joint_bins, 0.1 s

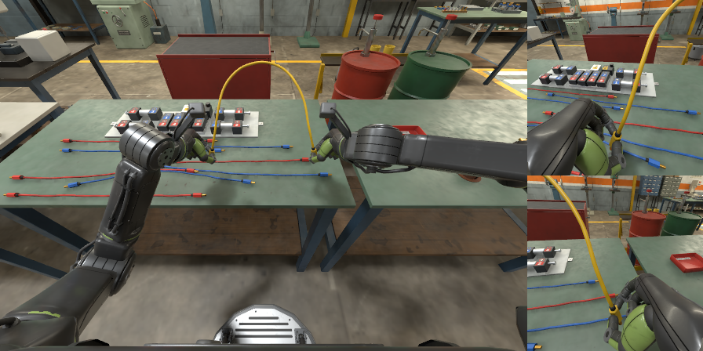R joints 96 54 -99 125 -136 67 -57, 506 -138 151, 25 48 -84, 88 -47 0, 3, tips 18 34 107, 18 58 108, 6 46 62, -10 43 55, -22 42 50. L joints 34 22 -20 125 21 -101 72, 507 144 151, 26 -47 -84, -88 -48 0, 4, tips 17 -32 108, 18 -56 109, 6 -45 62, -10 -43 55, -22 -42 50. Torso joints 411. Base. Head 0 49. Camera 101 0 527, 66 0 -75, 0 -100 0

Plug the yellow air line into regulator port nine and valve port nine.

128 128 128 128 128 128 128 0 128 128 128 128 128 128 128 128 128 128 128 128 128 128 128 128 128 128 128 128 128 128 0 128 128 128 128 128 128 128 128 128 128 128 128 128 128 128 128 128 129 128 128 128
